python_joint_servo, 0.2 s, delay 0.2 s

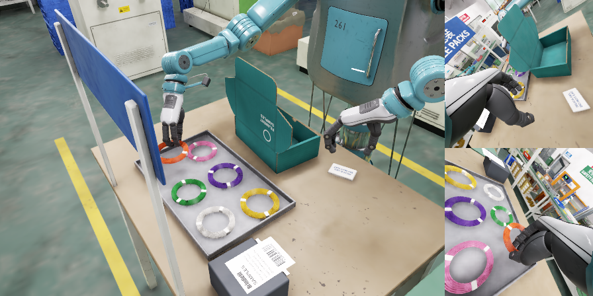R joints 57 12 -31 49 49 -60 -30, 651 -155 80, 2 1 -100, 77 64 2, 10, tips 15 33 125, 21 57 126, 4 59 126. L joints 47 75 -56 127 77 -47 -3, 394 240 166, 2 -4 -100, -64 77 -4, 59, tips 15 -10 124, 21 -84 126, 4 -84 125. Torso joints 363. Base. Camera 958 603 657, -41 -68 -61, -83 56 -6
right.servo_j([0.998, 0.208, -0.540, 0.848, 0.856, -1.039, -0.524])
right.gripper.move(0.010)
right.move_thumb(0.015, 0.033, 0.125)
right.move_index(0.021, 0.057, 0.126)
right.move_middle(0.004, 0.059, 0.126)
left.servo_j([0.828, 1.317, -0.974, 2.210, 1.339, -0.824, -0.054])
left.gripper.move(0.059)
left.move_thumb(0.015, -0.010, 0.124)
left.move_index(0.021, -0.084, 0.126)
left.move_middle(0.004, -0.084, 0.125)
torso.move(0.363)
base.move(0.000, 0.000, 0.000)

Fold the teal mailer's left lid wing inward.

right.servo_j([0.989, 0.292, -0.537, 1.270, 0.837, -1.326, -0.288])
right.gripper.move(0.000)
right.move_thumb(0.016, 0.048, 0.120)
right.move_index(0.020, 0.048, 0.122)
right.move_middle(0.004, 0.053, 0.124)
left.servo_j([0.785, 1.211, -0.951, 1.968, 1.720, -0.718, -0.574])
left.gripper.move(0.060)
left.move_thumb(0.015, -0.009, 0.124)
